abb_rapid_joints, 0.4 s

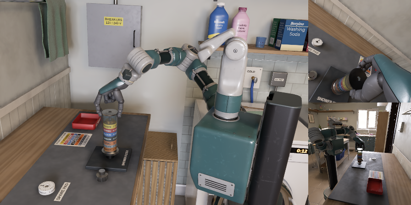R joints 124 33 -91 116 89 -78 68, 457 24 205, -1 0 -100, 95 30 -1, 50, tips 15 13 125, 24 78 125, 6 77 126, -10 40 61, -21 39 55. Torso joints 589. Base. Camera -74 754 580, 41 -84 -34, -89 -45 5
MoveAbsJ [123.8,33.3,-91.1,115.9,89.4,-78.4,68.4], vmax, fine, tool0;
g_MoveTo 50.0;
Set_thumb [15.1,12.9,124.6];
Set_index [23.9,78.2,125.4];
Set_middle [6.2,77.5,125.6];
Set_ring [-9.7,39.8,60.8];
Set_little [-20.5,39.2,54.9];
Set_torso [588.6];
Set_base [0.0,0.0,0.0];

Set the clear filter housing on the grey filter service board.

MoveAbsJ [128.6,31.3,-86.5,106.6,96.7,-83.9,61.5], vmax, fine, tool0;
g_MoveTo 35.2;
Set_thumb [17.4,49.4,115.3];
Set_index [21.8,59.2,121.3];
Set_middle [6.0,58.4,119.9];
Set_ring [-9.7,40.2,57.5];
Set_little [-20.6,39.2,53.2];
Set_base [0.0,-0.1,0.0];
